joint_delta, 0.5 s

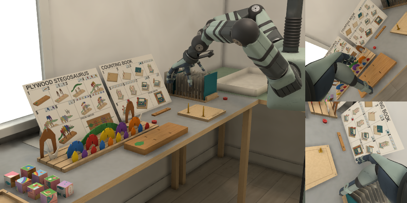R joints 151 38 15 93 40 -30 -46, 513 -359 201, -29 -1 -96, 95 7 -29, 81, tips 12 -11 103, 20 89 104, 6 89 105, -8 34 55. L joints 147 39 55 117 50 -10 -34, 482 131 266, 1 0 -100, -91 41 -1, 81, tips 13 10 103, 18 -89 104, 3 -89 105, -11 -90 102. Torso joints 649. Base. Camera 144 1756 694, 26 -92 -30, -96 -27 0

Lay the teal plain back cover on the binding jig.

R496499500461587530634500t500500500i500500500m500500500r500500500 L499500500501499502500500 T501 B500500500
